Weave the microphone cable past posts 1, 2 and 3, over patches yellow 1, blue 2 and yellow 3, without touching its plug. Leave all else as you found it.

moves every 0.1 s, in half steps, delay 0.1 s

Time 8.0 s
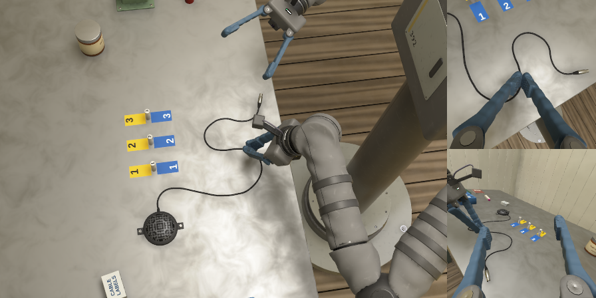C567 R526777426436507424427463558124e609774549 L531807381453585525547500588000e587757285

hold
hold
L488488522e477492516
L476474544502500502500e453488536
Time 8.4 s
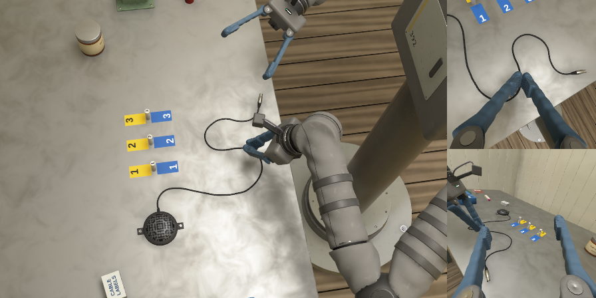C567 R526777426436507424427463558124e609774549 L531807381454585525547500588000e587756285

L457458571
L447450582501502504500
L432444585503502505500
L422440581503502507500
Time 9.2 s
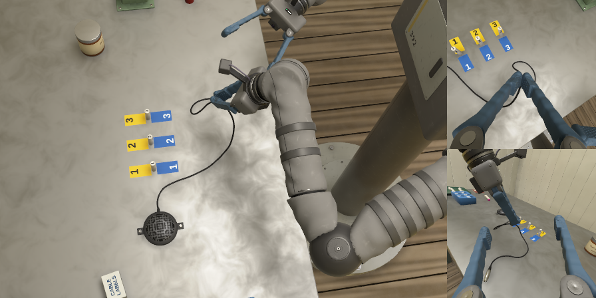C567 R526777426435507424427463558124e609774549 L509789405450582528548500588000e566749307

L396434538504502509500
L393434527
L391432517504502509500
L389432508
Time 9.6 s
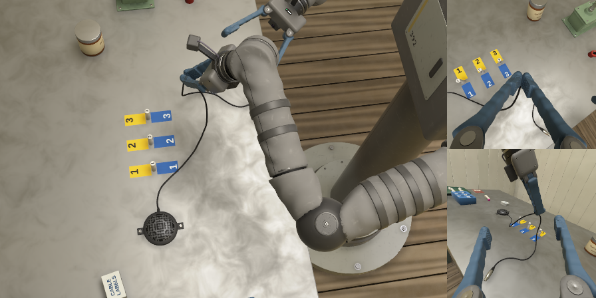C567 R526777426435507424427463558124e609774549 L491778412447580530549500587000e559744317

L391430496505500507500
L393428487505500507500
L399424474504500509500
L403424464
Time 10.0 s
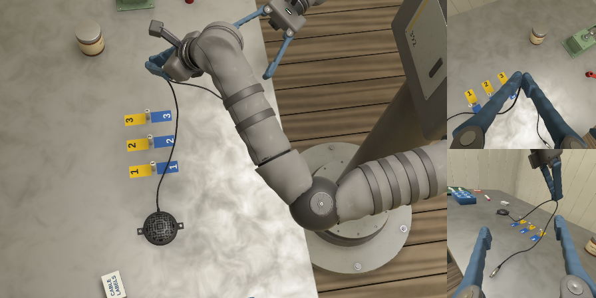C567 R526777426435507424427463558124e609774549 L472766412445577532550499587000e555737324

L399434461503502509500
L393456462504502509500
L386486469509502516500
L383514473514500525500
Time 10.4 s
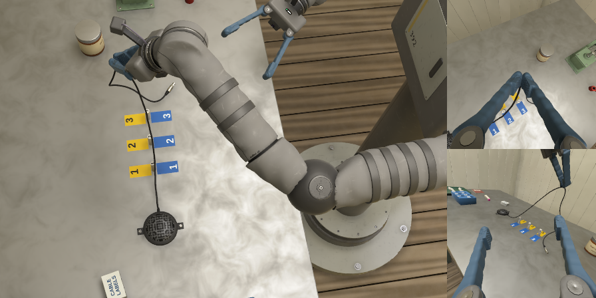C567 R526777426435507424427463558124e609774549 L454755406442574535551499586000e553731330

L385534473515500529500
L391544472517500530500
L410540471514500525500
L432532473511498520500
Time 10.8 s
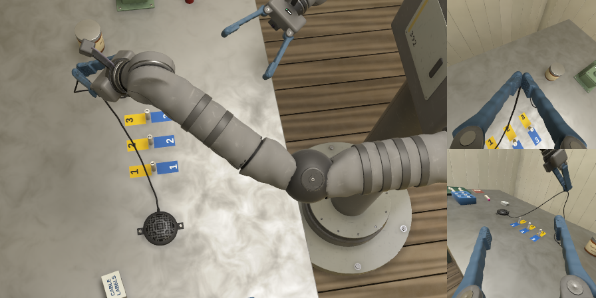C567 R526777426435507424427463558124e609774549 L434760401433562541552499585000e552736337

L460518483506498513500
hold
hold
hold
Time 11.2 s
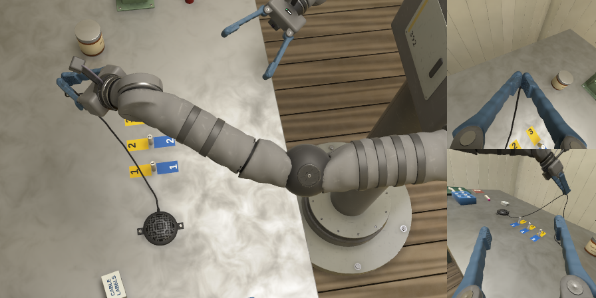C567 R526777426436507424427463558124e609774549 L428764399429555543552499586000e552740342

hold
L498500500500500502500
hold
L500500500
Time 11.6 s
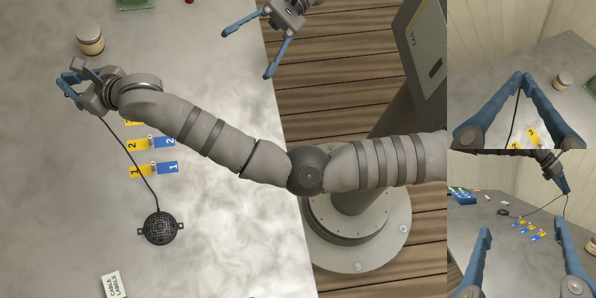C567 R526777426436507424427463558124e609774549 L428764399428555543551500586000e552740341

hold
hold
hold
hold
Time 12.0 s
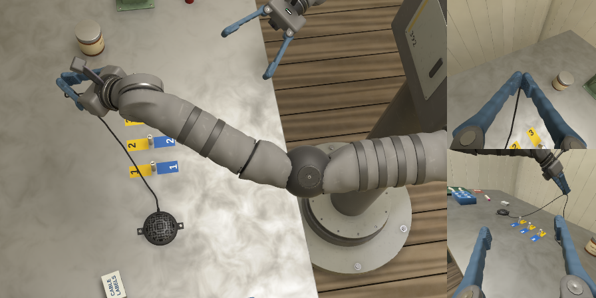C567 R526777426436507424427463558124e609774549 L428764399428555543551500586000e552741341

hold
hold
L514502511495502493500
L531506522491506484500
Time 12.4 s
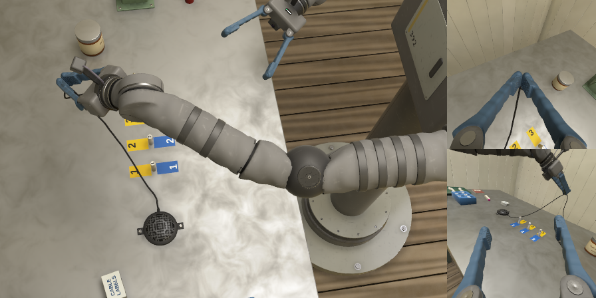C567 R526777426436507424427463558124e609774549 L428764399428555543551500586000e552741341

L549506533486508477500
L561506535483510470500
L567506535479512468500
L570506531478512465500
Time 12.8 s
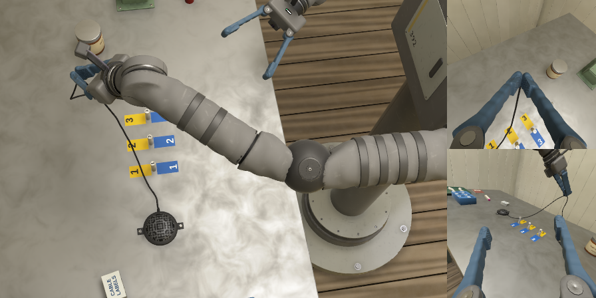C567 R526777426436507424427463558124e609774549 L436765404438567541555500583000e551736342

L572508527475512467500
L577510526475512467500
L586514530477512471500e498474520
L595522536482512476500
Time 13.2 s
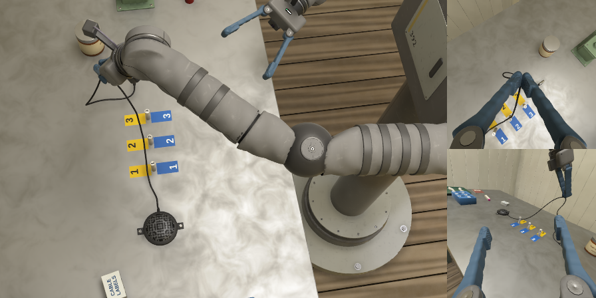C567 R526777426436507424427463558124e609774549 L449766409455583534561500579000e550728347

L600532543
L597544546500504498500
L591554549509500508500
L582558550516498515500
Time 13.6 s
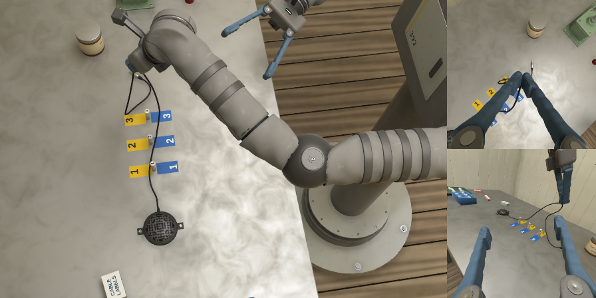C567 R526777426436507424427463558124e609774549 L465772416462587531564501576000e550730342

L570550541516496515500
L553538530514498513500
L531522518
hold
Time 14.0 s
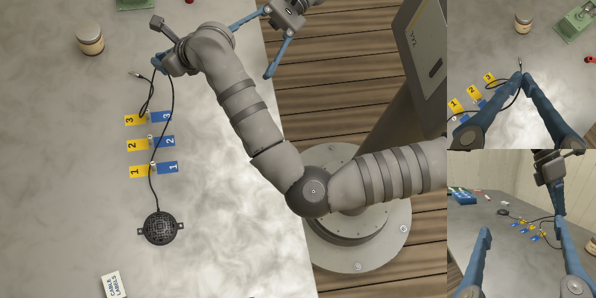C567 R526777426436507424427463558124e609774549 L477780423453580537563500578000e554743332

hold
hold
hold
L476498487503500505500
L448498472508502510500e508524491
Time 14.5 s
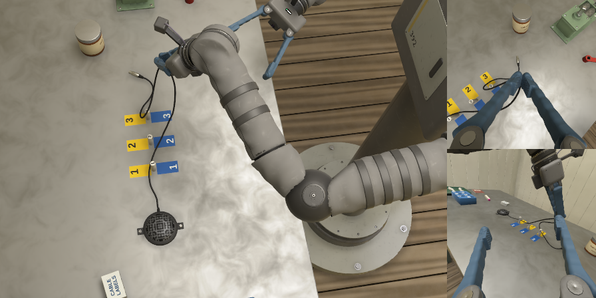C567 R526777426436507424427463558124e609774549 L478781423453580538563500578000e554745331

L417502452513502517500
L399506443517502519500
L386508443515500519500
L379512448513498517500
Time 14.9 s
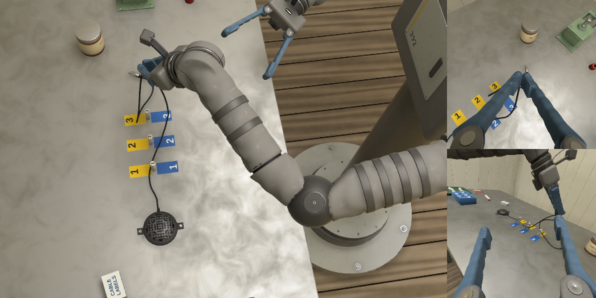C567 R526777426436507424427463558124e609774549 L466781417448574544564500577000e556749329

L375520459513496519500
L380534466514494521500
L399560476515494519500
L424584484511492516500
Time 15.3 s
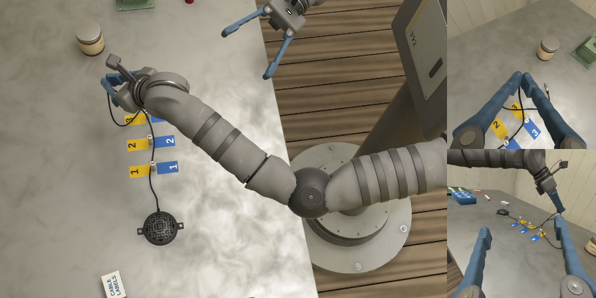C567 R526777426435507424427463558124e609774549 L445784409441564549563499577000e555752336

L458608494
L488620500499492504500
L517612495495494495500
L534594490492494490500
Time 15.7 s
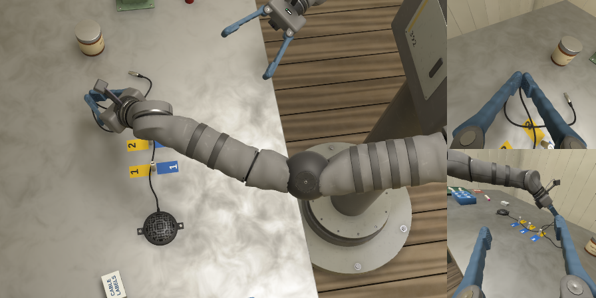C567 R526777426436507424427463558124e609774549 L436800407436558550561499579000e556758346

L533564486492496490500
L524544490493498493500
hold
L504510499
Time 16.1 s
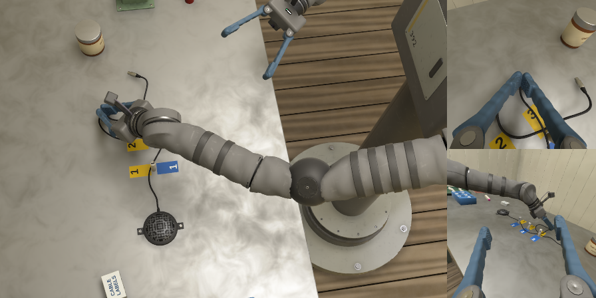C567 R526777426436507424427463558124e609774549 L441813406437563545559500581000e558764344

hold
hold
hold
hold
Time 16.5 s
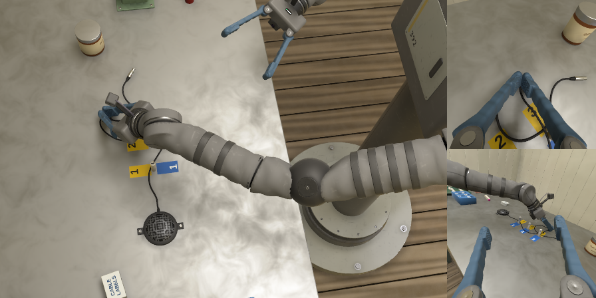C567 R526777426436507424427463558124e609774549 L441815405438564545559500581000e558764344

L497488495500498500500
L494474487500496500500
L487446473502492500500
L480424462502488500500
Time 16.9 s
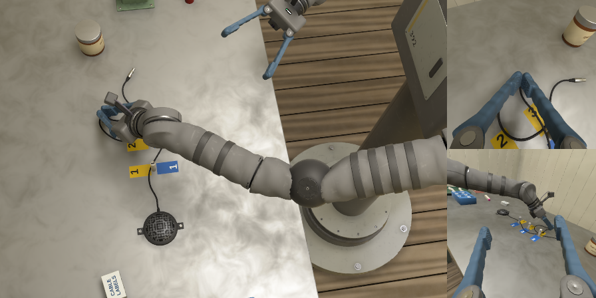C567 R526777426436507424427463558124e609774549 L440812404437564544558500582000e558763344

L474404453502486500500e489464470
L473398446500486502500
L479396439500486502500
L487400437500484500500
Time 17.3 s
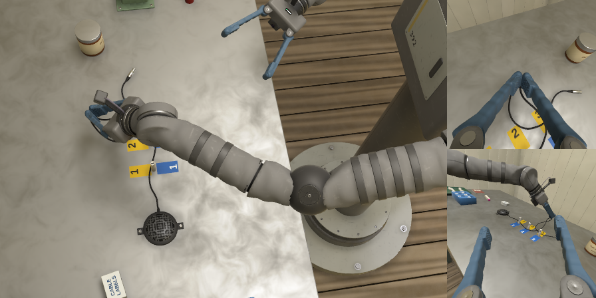C567 R526777426436507424427463558124e609774549 L436796396433563539551500586000e557758338

L506414442500486500500
L529436452
L561468468
L586492483500502500500
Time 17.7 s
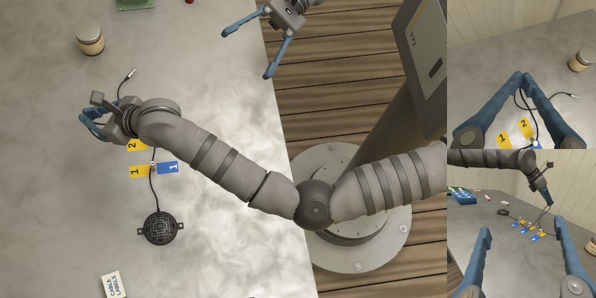C567 R526777426436507424427463558124e609774549 L438782386430563534544500590000e557752328

L606520499500506500500
L612538510500510498500
L605554517501512496500
L591558523501512496500
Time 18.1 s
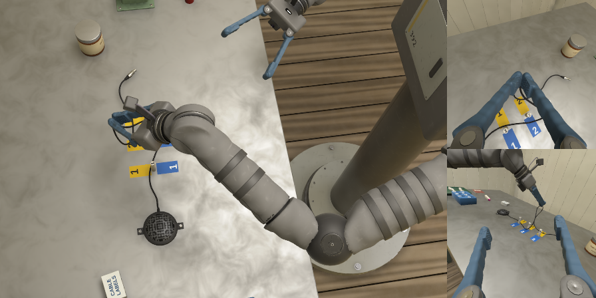C567 R526777426436507424427463558124e609774549 L456785386431563536547501588000e564757313

L563554522
L538542517498506498500
hold
L505510505
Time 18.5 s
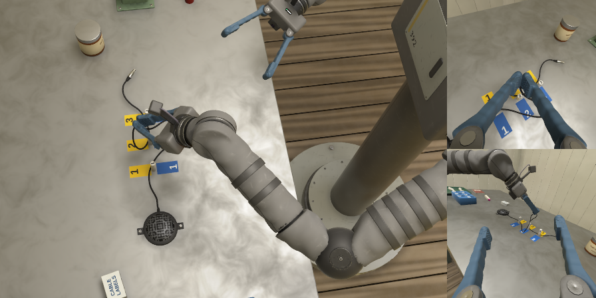C567 R526777426436507424427463558124e609774549 L466793389434564539551500586000e570763308

hold
hold
L500502500
hold
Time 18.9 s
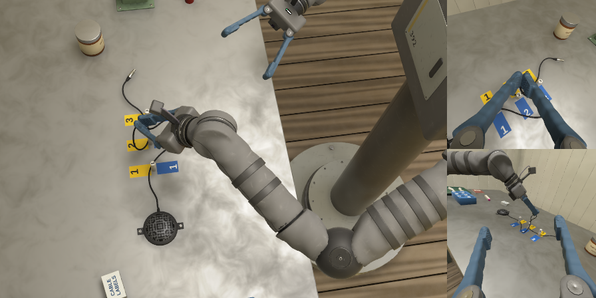C567 R526777426436507424427463558124e609774549 L466794389434565539551500586000e570764308

hold
hold
hold
hold
L492500501500510500500
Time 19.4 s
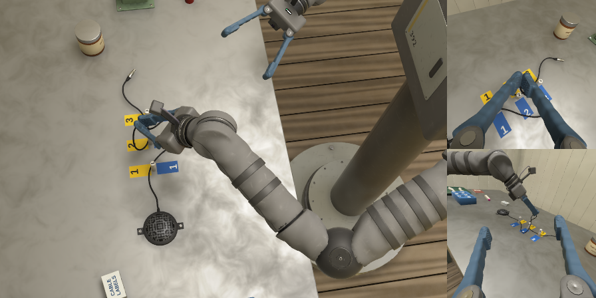C567 R526777426436507424427463558124e609774549 L466794389434565539551500586000e570764308

L482500501500522500500
L467498502500534500500
L457496504502540500500
L437490509502540500500
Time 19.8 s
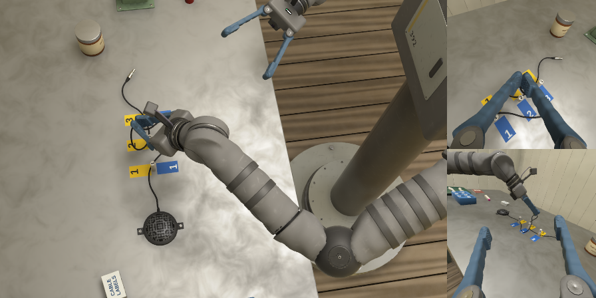C567 R526777426436507424427463558124e609774549 L464794389439565545560500580000e569762309

L422486516504538503500
L409468530505526505500
L409452542507516507500
L430436559508514510500
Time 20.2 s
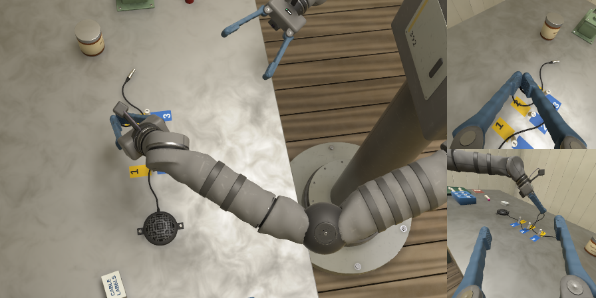C567 R526777426435507424427463558124e609774549 L451792392450563559576499565000e561756321

L457432567510518510500
L484448576510520510500
L498474577507514507500
L504524570504504503500
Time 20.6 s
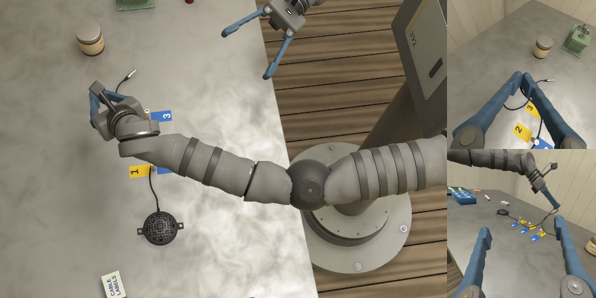C567 R526777426435507424427463558124e609774549 L442781403454557568583499556000e553747338

L500564557502492502500
L499604540500484500500
L495622528500478500500
L495626515498474500500
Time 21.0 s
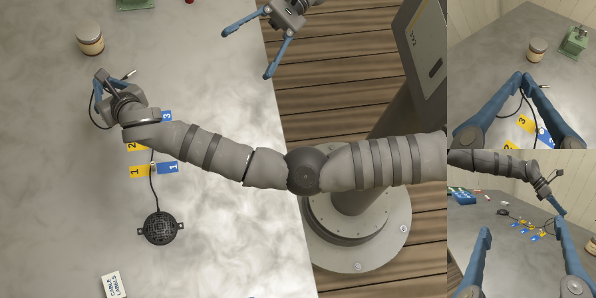C567 R526777426436507424427463558124e609774549 L442789413452555568582500557000e554751345

L495620507498472500500
L497592506498478500500
L498562502500484500500
L496530499
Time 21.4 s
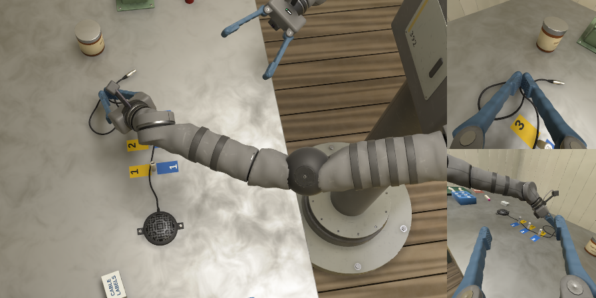C567 R526777426436507424427463558124e609774549 L442810416443556560573500569000e557761349

L498514500
hold
hold
hold
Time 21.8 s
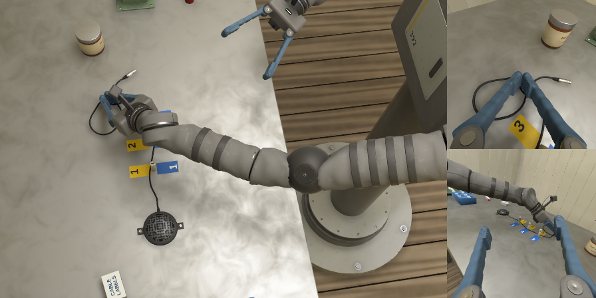C567 R526777426436507424427463558124e609774549 L441814416441556558570500571000e558763351

L498500498498490498500
L498498498498480498500e507514483
L496496497498468498500
L496496497498462498500
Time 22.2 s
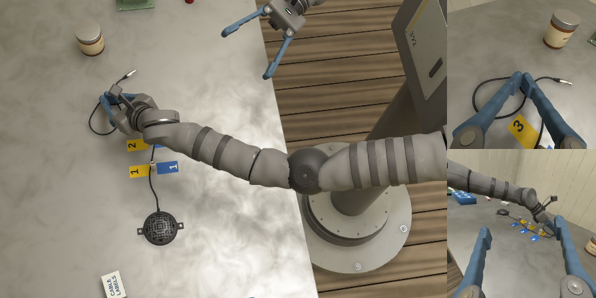C567 R526777426436507424427463558124e609774549 L441814416439557555567500575000e558764350

L494492497498458500500
L494490499498456500500
L494488497500454500500e497498518
L494486499500454498500e488474522
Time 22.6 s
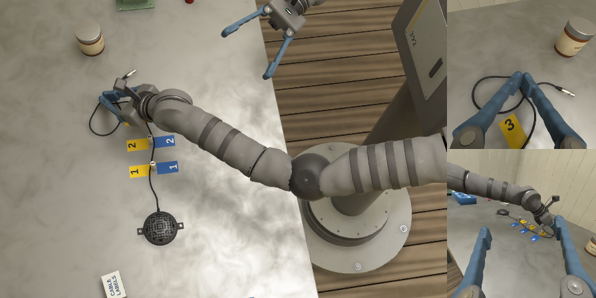C567 R526777426436507424427463558124e609774549 L440813415428558538547500588000e559766348

L494482499500454498500e473438524
L494478499500454500500e468416533
L493472495500454500500e471414548
L492458499500456500500e479422559
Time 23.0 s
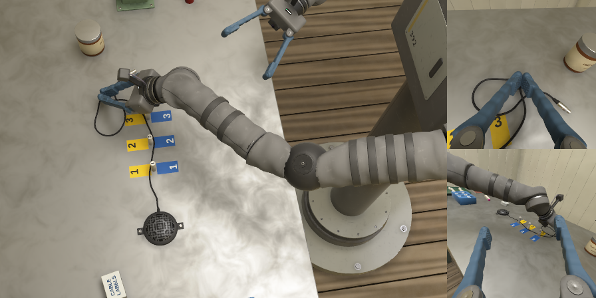C567 R526777426436507424427463558124e609774549 L440810415421559518522500597000e555758352

L495432507500468502500e482418545
L497414516499486506500e482412519
L500438510499510504500e486430477
L504478501500528502500e492464446
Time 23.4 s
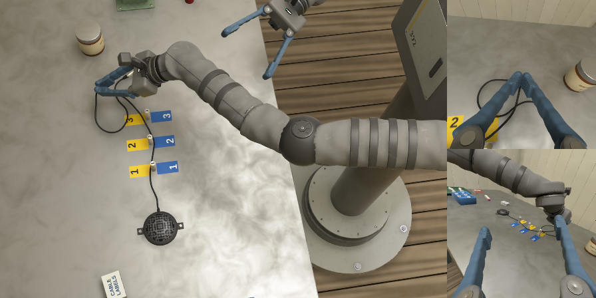C567 R526777426436507424427463558124e609774549 L439800416418557502503500600000e552744359

L506514491500540498500
L506526487500544498500
L506532487501546496500
L506536487501546496500
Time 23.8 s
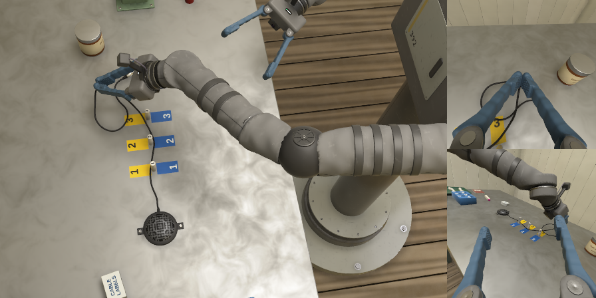C567 R526777426436507424427463558124e609774549 L439799415419557518522501598000e551740349

L506538487501546496500
L504540487499544496500e507524475
L502538486498540498500e508536487
L502538488498536498500
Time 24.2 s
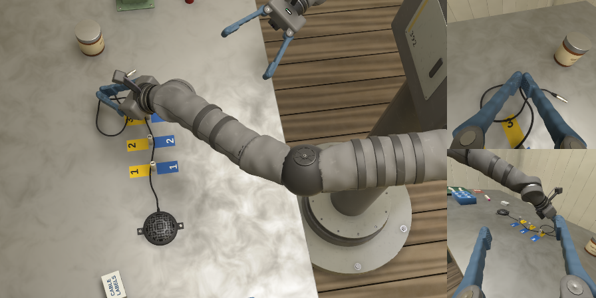C567 R526777426436507424427463558124e609774549 L440805413429559538547500588000e552743342

L504536489500532498500
L503532492500528498500
L505528497500524500500
hold
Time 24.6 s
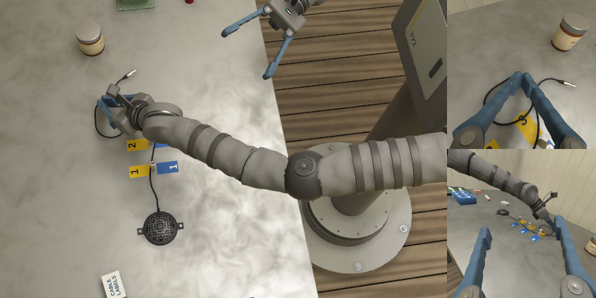C567 R526777426436507424427463558124e609774549 L441812411438560551563500578000e554751343

L502508498
hold
hold
hold
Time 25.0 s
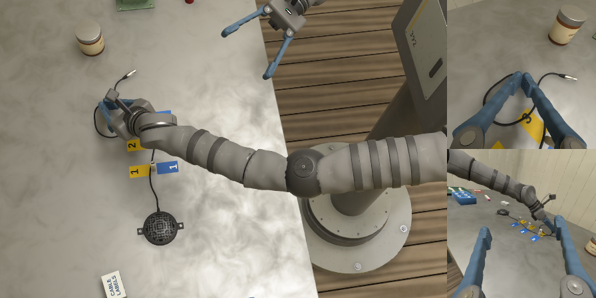C567 R526777426436507424427463558124e609774549 L441814411441560554568500573000e554754345

L500500500500500500522
hold
hold
hold
hold
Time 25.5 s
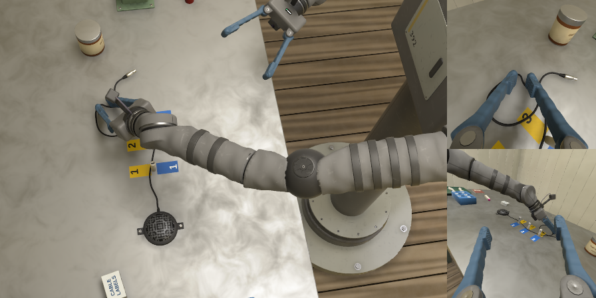C567 R526777426436507424427463558124e609774549 L441814411441560554568500573022e554754345

hold
L500496500500498498500
L500484498498490498500
L499468494497482495500
L499452486495472493503
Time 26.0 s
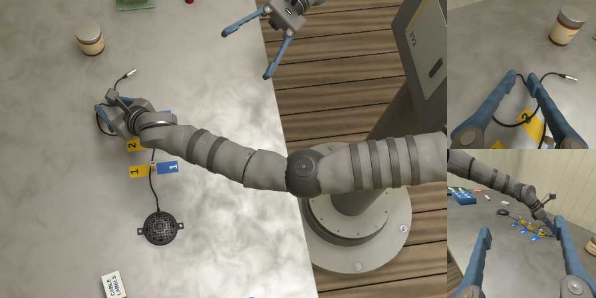C567 R526777426436507424427463558124e609774549 L441813411441561553567499575022e554753344

L501446474496466491505
L503448462496460489500
L504458446496458489508e491410482
L503470438496458487500e496426487
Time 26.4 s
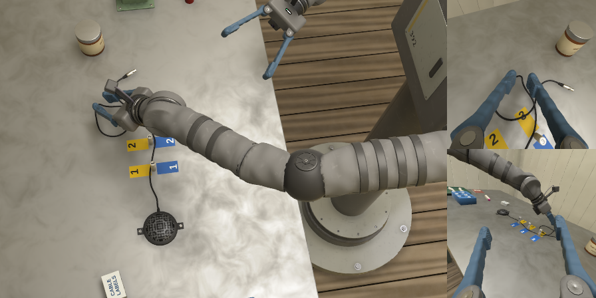C567 R526777426436507424427463558124e609774549 L441805407435565540552499585025e552739339

L502484431496458489500e497444491
L502500431496460489500
L503512440496464491500
L504520458496472491500
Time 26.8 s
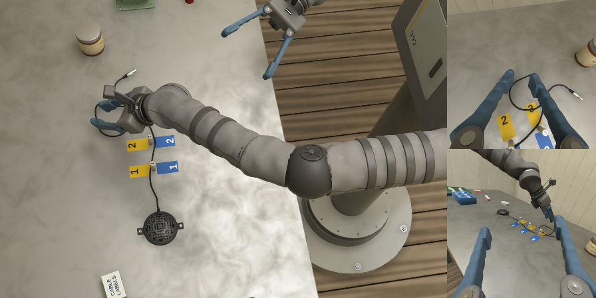C567 R526777426436507424427463558124e609774549 L441801396431569522529499596030e551728337

L502520476497480495500
hold
hold
hold
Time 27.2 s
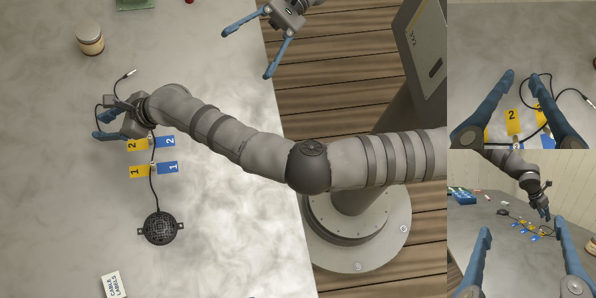C567 R526777426436507424427463558124e609774549 L442804390432572511516500599030e551728338

L500500500
hold
L504504501500498498500
L511512506500494498500
L517526509501492496500
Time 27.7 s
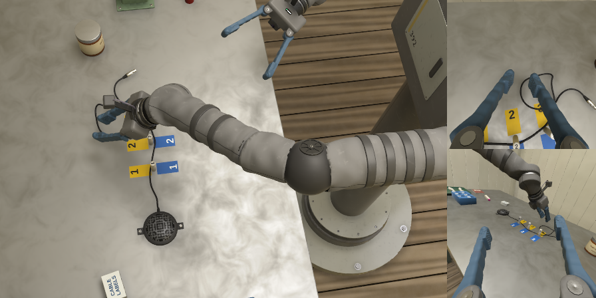C567 R526777426436507424427463558124e609774549 L442804390432572510515500599030e551728338

L515542507499488496500
L508552501499486496490
L504550501498488498500
L502538500500490498500
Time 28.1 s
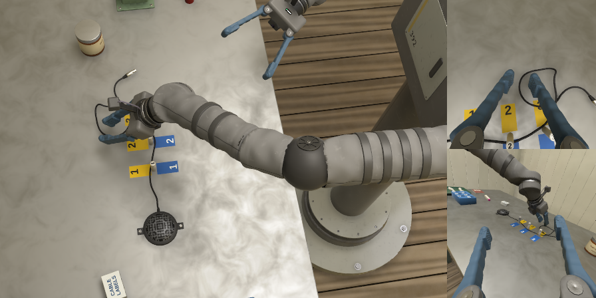C567 R526777426436507424427463558124e609774549 L444812391433574506508500600030e551731341

L500526498
L500516500500498500500
hold
hold
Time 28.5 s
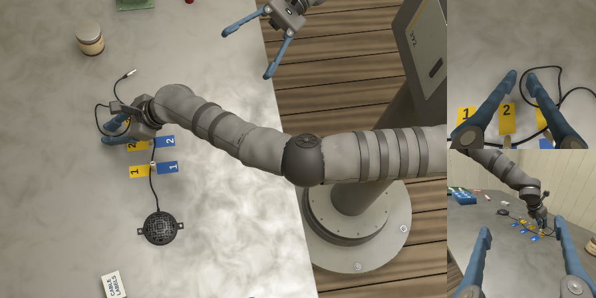C567 R526777426436507424427463558124e609774549 L444815391433574503505500600020e551734344

hold
L500508500500500500490
L500508500500500500490
L500508500500500500490
hold
L500506500500500500487
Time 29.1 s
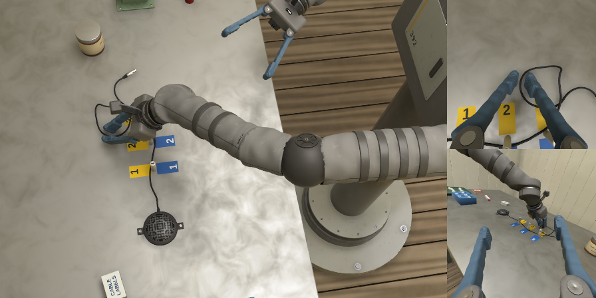C567 R526777426436507424427463558124e609774549 L444815391433574503505500600010e551734344

hold
hold
hold
L498500502
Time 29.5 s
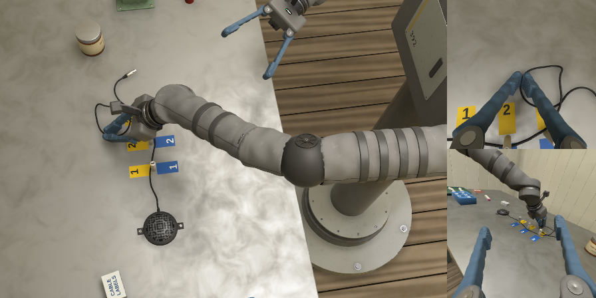C567 R526777426436507424427463558124e609774549 L445816391433574503505500600001e551734344

L498490502
L494482509
L487480528500500502500
L481486547499500504500
